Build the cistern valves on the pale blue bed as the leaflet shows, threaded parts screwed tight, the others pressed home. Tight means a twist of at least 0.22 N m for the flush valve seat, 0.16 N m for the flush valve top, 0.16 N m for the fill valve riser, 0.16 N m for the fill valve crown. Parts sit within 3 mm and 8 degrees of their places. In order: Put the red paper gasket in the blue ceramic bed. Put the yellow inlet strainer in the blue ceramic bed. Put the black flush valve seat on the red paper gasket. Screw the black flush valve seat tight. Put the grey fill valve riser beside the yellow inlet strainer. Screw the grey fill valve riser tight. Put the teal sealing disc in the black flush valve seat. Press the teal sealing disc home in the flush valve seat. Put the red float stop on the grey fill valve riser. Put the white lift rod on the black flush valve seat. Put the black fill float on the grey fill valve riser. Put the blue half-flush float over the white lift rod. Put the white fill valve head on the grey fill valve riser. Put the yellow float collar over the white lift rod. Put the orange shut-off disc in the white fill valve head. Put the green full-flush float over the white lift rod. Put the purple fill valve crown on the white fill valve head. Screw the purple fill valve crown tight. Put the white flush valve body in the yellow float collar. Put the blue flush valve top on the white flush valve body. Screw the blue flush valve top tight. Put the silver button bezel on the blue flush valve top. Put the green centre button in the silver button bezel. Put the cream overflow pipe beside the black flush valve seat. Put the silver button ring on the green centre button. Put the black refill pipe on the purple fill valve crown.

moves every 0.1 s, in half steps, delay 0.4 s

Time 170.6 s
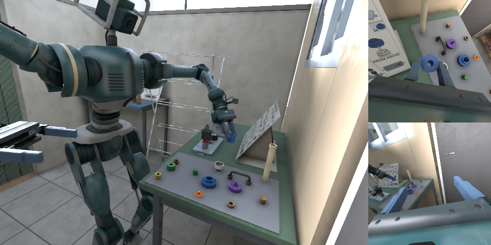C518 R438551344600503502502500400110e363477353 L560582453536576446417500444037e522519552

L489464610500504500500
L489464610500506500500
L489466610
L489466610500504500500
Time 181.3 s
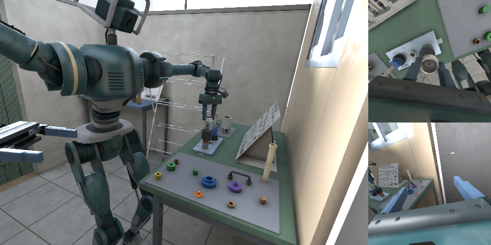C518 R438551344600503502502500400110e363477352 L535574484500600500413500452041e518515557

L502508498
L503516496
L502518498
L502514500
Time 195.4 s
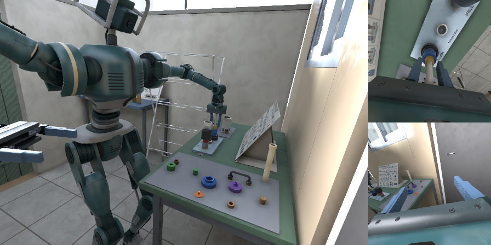C518 R438551344600503502502500400110e363477352 L551594520500600500402500519034e499521572

L494408478502502500500
L489424455502502500496
L483460425
L479492404
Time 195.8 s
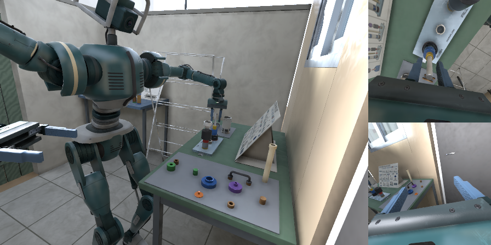C518 R438551344600503502502500400110e363477352 L551584520500600500402500519034e497522573

L476510393500500502500
L476510393
L476510393
L478512393e567470426
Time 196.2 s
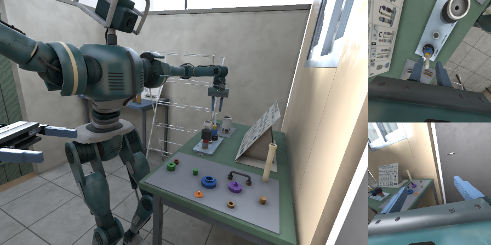C518 R438551344600503502502500400110e363477352 L549569511501600500402501519030e502520570

L477518395
L479522397
L478532399500500502500
L480538400
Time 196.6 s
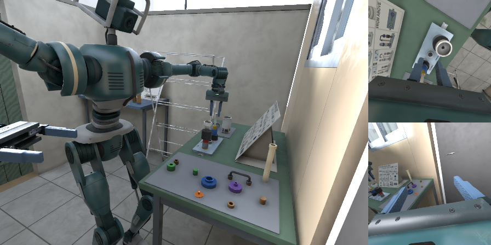C518 R438551344600503502502500400110e363477352 L544571489500600501402500519030e516515558

L478542399e541496400
L478542401
L478540401
L480540400498500502500
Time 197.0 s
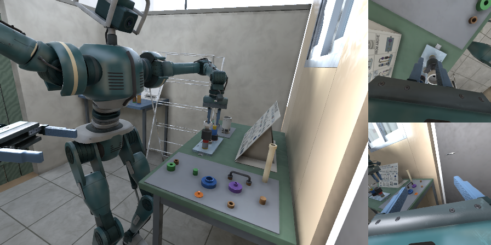C518 R438551344600503502502500400110e363477352 L540576467500600501402500519030e529510540

L480540402
L480542402
L480542402e497524397
L478540399e489522396
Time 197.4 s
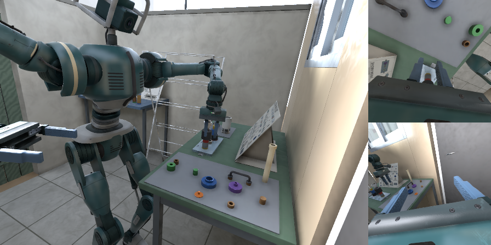C518 R438551344600503502502500400110e363477352 L535584446500600501402500519030e537511518

L480540400e481524398
L480542402
L480540402
L481540404
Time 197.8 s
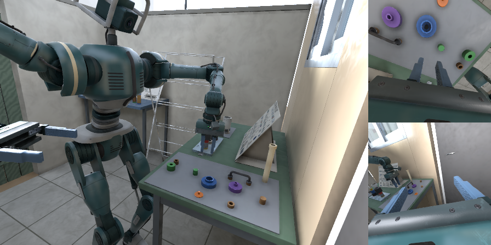C518 R438551344600503502502500400110e363477352 L531593425500600501402500519030e538516496

L484532419498498500500
L490526439
L497514467
hold
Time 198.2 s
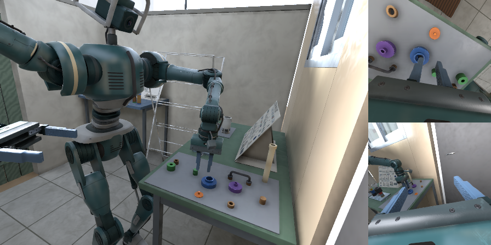C518 R438551344600503502502500400110e363477352 L527602404500600501402500520030e533523475

hold
hold
hold
L501516504
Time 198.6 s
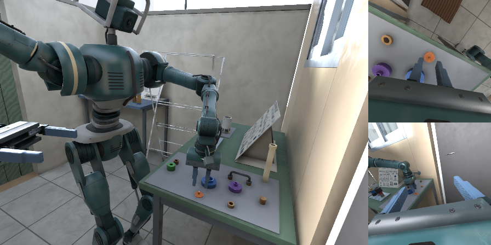C518 R438551344600503502502500400110e363477352 L524607391500600500402500519030e525529462

L500532508
L500536508
L501528504500500500470
L500518502e497504495
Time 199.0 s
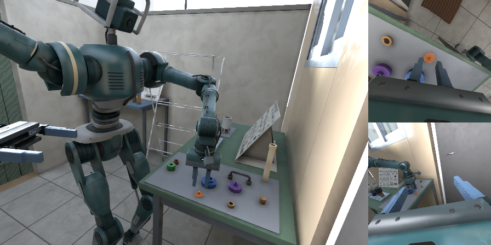C518 R438551344600503502502500400110e363477352 L524607391500600500402500519030e525529463

L500508500
L500502498
hold
hold
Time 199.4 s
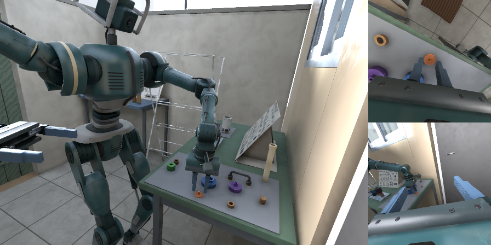C518 R438551344600503502502500400110e363477352 L524613392500600500402500519029e525532463

hold
hold
L500480508
L503460523
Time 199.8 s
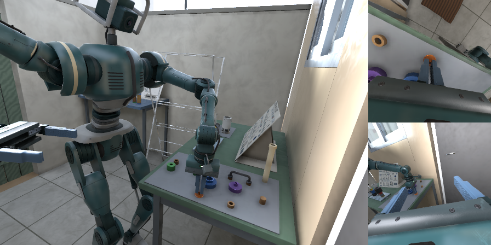C518 R438551344600503502502500400110e363477352 L524614392500600500402500519006e525532462

L510446551
L510446580
L512448597e544454593
L511450602e537452598
L513452603
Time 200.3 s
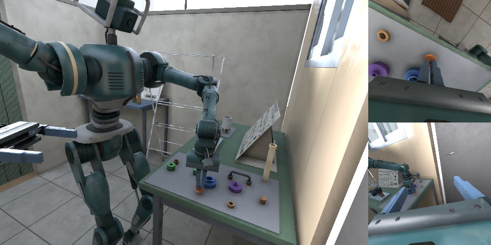C518 R438551344600503502502500400110e363477352 L525609395501600500402501519006e527530465

L513452603
L513450603502502500500
L513452603
L513452603e494466605
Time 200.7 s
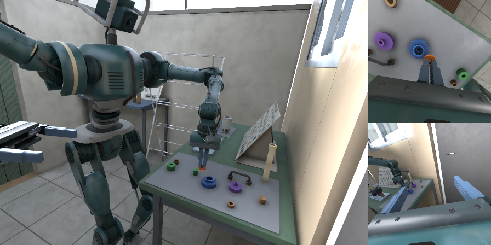C518 R438551344600503502503500400110e363477352 L527598415500600499402501519006e536520483

L513452603e486468605
L513452603502500500500e478480612
L513452603e470490612
L513452603
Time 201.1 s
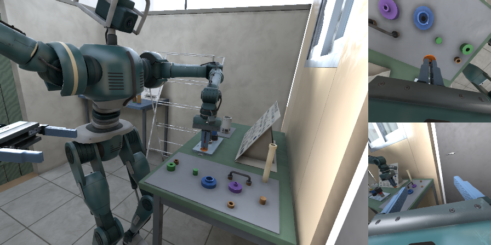C518 R438551344600503502502500400110e363477352 L529588436500600499402500519006e538514506

L513452603502500498500
L515460605
L515470605
L512486590
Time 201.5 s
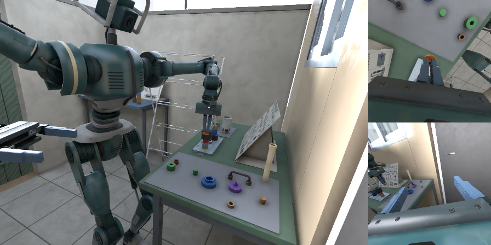C518 R438551344600503502502500400110e363477352 L532578457500600499402500519006e534509529

L510498570
L506506540
L503506515
hold
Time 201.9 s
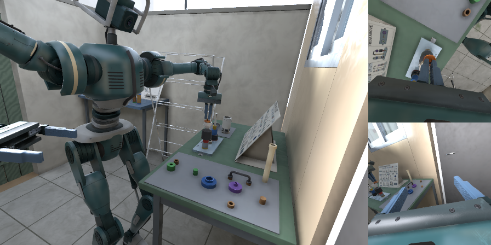C518 R438551344600503502502500400110e363477352 L534570479500600500402500519006e523511551

hold
hold
L503510496
L505518495
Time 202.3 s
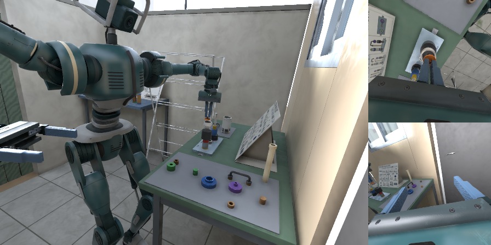C518 R438551344600503502502500400110e363477352 L535571486500600500402500519006e516514558

L505518495
L502514498
L500514500
L500516500
L500518500
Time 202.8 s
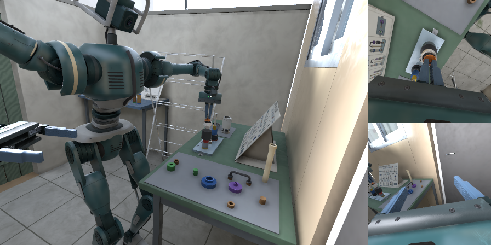C518 R438551344600503502502500400110e363477352 L535573485500600501402500519006e517514558

L500518500
hold
hold
hold
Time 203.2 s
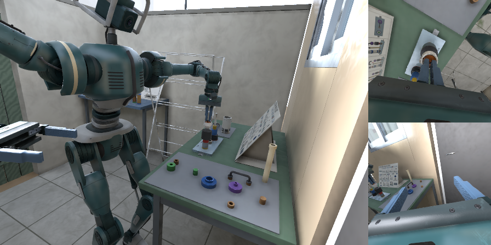C518 R438551344600503502502500400110e363477352 L536576485500600500402500519006e517515557

L500502500
L500498500500500500510
L500496500500500500507
hold
hold
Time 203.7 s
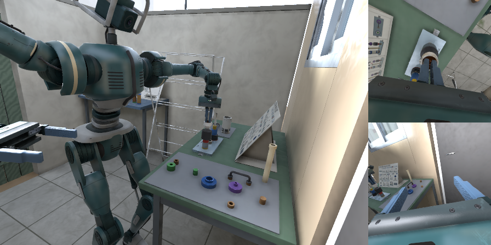C518 R438551344600503502502500400110e363477352 L536578485500600500402500519006e517515557

hold
hold
L500496500500500500495
L500496500500500500495
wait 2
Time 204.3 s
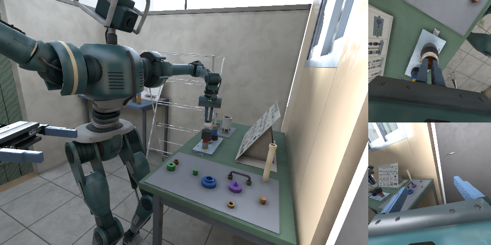C518 R438551344600503502502500400110e363477352 L536578485500600500402500519010e517515557

hold
hold
L500498500500500500510
L500498500500500500507
hold
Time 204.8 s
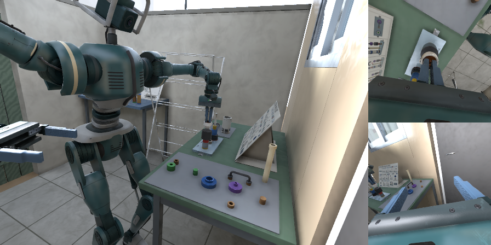C518 R438551344600503502502500400110e363477352 L536577485500600500402500519006e517515557

hold
hold
hold
L492482490
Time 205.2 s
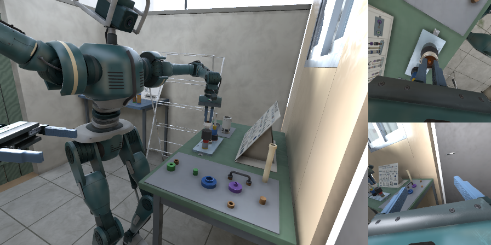C518 R438551344600503502502500400110e363477352 L536577485500600500402500519013e517515557

L480466477500502500540
L463476453500506500540
L447504432500508502540e543474442
L441530422500506502535e553480425
L444544425500506500500e552490419
L442552426500506502500e550500410
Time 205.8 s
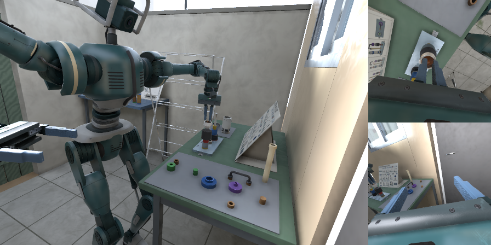C518 R438551344600503502502500400110e363477352 L534573483500600500402500519014e518514556

L444556427500506502500e545508405
L444554427500506500500e539514400
L446554427498508500500e531520394
L446554427498508500500e523526392
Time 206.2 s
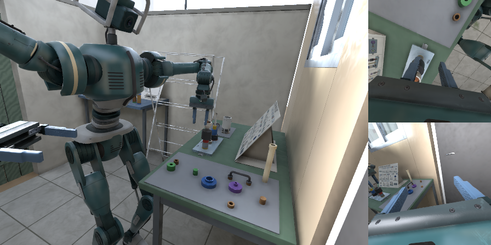C518 R438550344600503502502500400110e363477352 L523577468500600500403500524050e528510542

L446554427500506502500e513530388
L444554427500506502500
L445552429500506500500
L455542441498506500500
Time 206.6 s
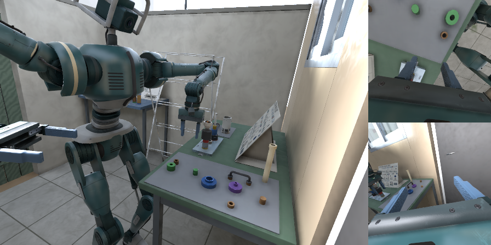C518 R438551344600503502502500400110e363477352 L512589453500600501404500529058e537513520

L466532456
L483516476
L494506491500502500500
L500500500
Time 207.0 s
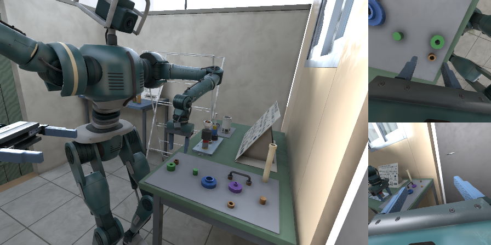C518 R438551344600503502502500400110e364477352 L500600437500600501406500534058e538520496

hold
hold
hold
L498512498
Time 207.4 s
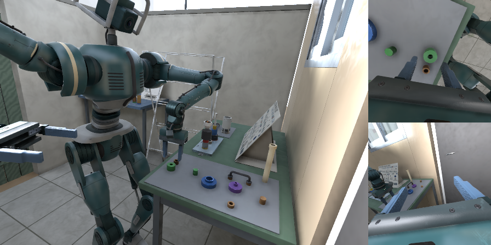C518 R438551344600503502502500400110e364477352 L496605431500600500407500536058e537524488

L497526495
L497538495
L498540498
L500534500
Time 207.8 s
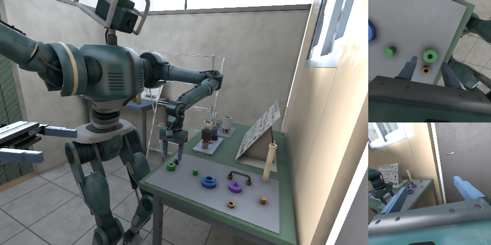C518 R438551344600503502502500400110e364477352 L496605431500600500407500536058e537524488

L500524500498500500460
L500514500498500500460
L500508498500500500460
L500502498500500500460
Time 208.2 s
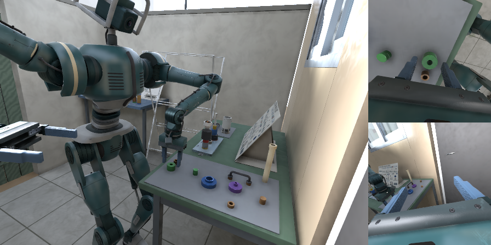C518 R438551344600503502502500400110e364477352 L495613431500600501407500536058e536528487

L500500500500500500463
hold
hold
hold
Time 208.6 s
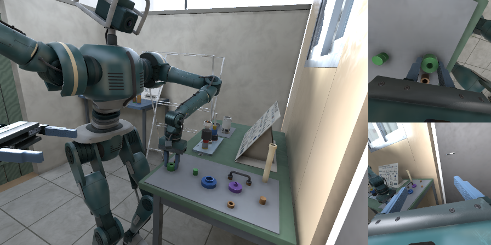C518 R438551344600503502502500400110e364477352 L495615431500600500407500536037e535530486

hold
L502480502
L506456509e509466516
L520436529e514450542
L534430552e515448573
L545432569e512450597
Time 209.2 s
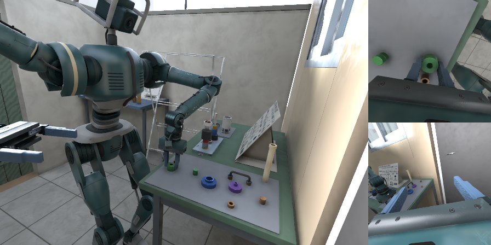C518 R438551344600503502502500400110e364477352 L495615431500600500407500536037e535530487

L549436576e502454607
L551440578e494460615
L551440578e483466617
L551440578e473472617
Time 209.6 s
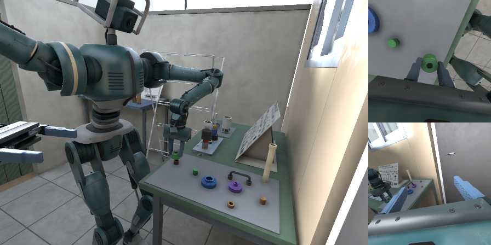C518 R438551344600503502502500400110e363477352 L500602438500600500407500536037e538522495

L553440579e464476615
L553440579500500498500e454484611
L553442579e448494603
L553444581
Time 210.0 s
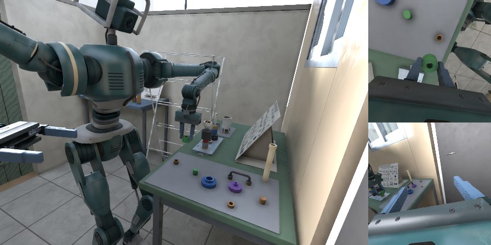C518 R438551344600503502503500400110e364477352 L511589455500600500407500536037e537513519

L556450581
L560464586
L561478590
L562488593502500498500
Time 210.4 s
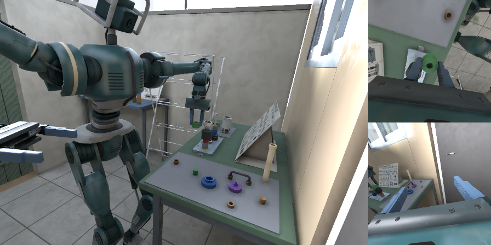C518 R438551344600503502502500400110e363477352 L521576471500600499407500536037e527510543

L564490593
L564490593
L563492591
L553496577500500498500
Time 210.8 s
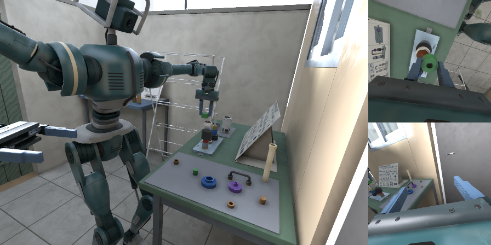C518 R438551344600503502502500400110e363477352 L533569489499600499407500536037e514515560

L541500558
L522502531
L508504512
L502504500
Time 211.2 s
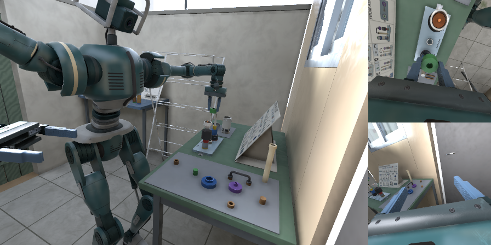C518 R438551344600503502502500400110e364477352 L545567508500600500407500536037e503520569

hold
hold
hold
hold
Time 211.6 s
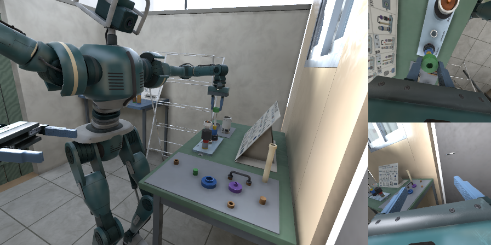C518 R438551344600503502502500400110e364477352 L549568514500600500407500536037e500521571

L505502513502500500500
L509506526
L508510530502500500500
L505512524502500500500e489512504
L503510513
L503506505
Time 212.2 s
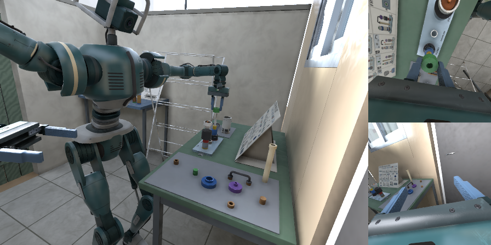C518 R438551344600503502502500400110e364477352 L550568515500600501407500536037e500521571

L500508502
L500510500
L500510500
L500508500
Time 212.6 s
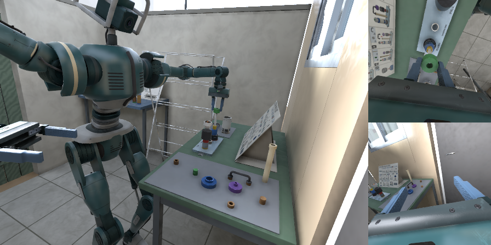C518 R438551344600503502502500400110e364477352 L551570520500600501407499536037e498522572

L500506500
hold
hold
hold
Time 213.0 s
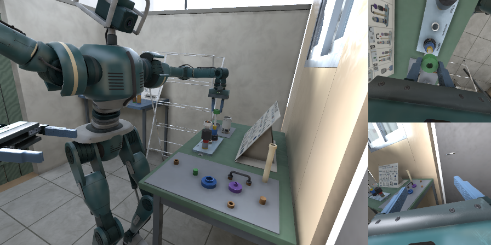C518 R438551344600503502502500400110e364477352 L551572520500600502407499536037e498522572

L500518500
L500540500
L500558500
L500564498
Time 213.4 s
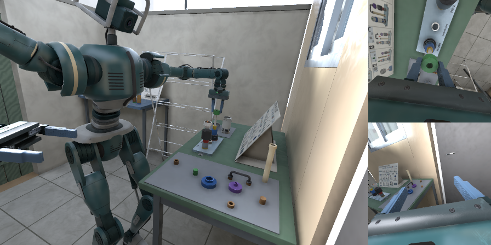C518 R438551344600503502502500400110e364477352 L551573520500600502407499536037e498522572

L500560498
L500548500
L500532500
L500520500
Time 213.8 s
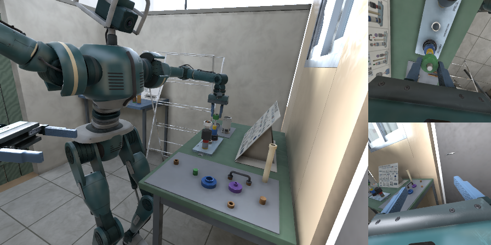C518 R438551344600503502502500400110e364477352 L551582520499600502407499536037e498522572

L500510500
hold
hold
L500504502500500500513
